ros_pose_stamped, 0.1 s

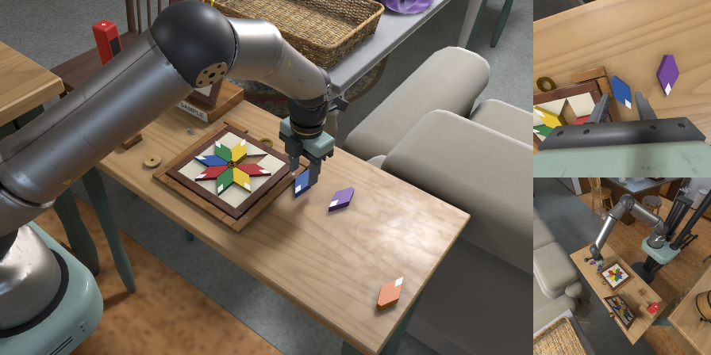R 598 -155 42, 0 0 -100, -16 -99 0, 46. Base. Camera -35 -566 809, 54 44 -72, 63 -78 0
pose: {position: {x: 0.5979, y: -0.1551, z: 0.0416}, orientation: {x: -0.997, y: 0.080, z: -0.001, w: 0.000}}
gripper: {position: 0.0462}
base: {forward: 0.0000, left: 0.0000, turn_left: 0.000}

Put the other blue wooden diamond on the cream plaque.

pose: {position: {x: 0.5979, y: -0.1551, z: 0.0397}, orientation: {x: -0.997, y: 0.080, z: -0.001, w: 0.000}}
